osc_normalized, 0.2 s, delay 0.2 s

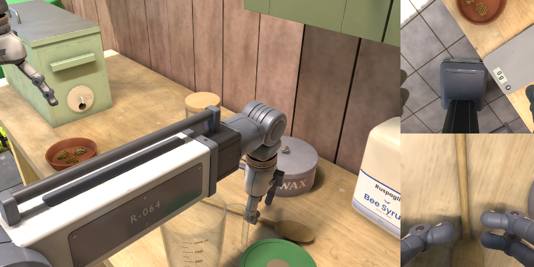R 399 -525 40, 15 -6 -99, 85 -50 16, 26, tips 0 -22 129, 12 21 131, -12 21 130. L 523 -15 264, 0 0 -100, 0 -100 0, 126, tips 0 75 145, 12 -74 147, -12 -74 147. Camera -200 -389 619, 85 -2 -53, -3 -100 -3

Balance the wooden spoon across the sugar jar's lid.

[0.009, 0.013, -0.063, 0.000, 0.000, 0.000, 0.65, 0.000, 0.018, -0.009, 0.000, -0.015, -0.004, 0.000, -0.011, -0.004, 0.000, 0.000, 0.000, 0.000, 0.000, 0.000, -1.00, 0.000, 0.000, 0.000, 0.000, 0.000, 0.000, 0.000, 0.000, 0.000]
